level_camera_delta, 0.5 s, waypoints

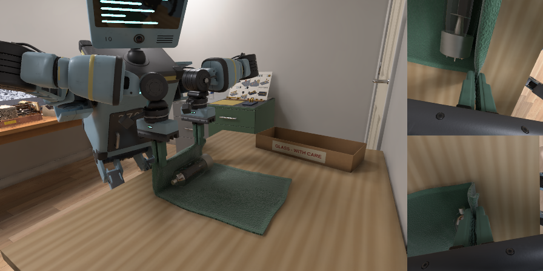R -131 261 601, 0 100 0, -82 0 57, 6. L -27 262 769, -1 100 1, -82 -1 58, 4. Base. Camera 355, -1 30 95, 100 4 0

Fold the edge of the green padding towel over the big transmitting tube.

R576517447499500500499 L576516447499500499496 B500500500
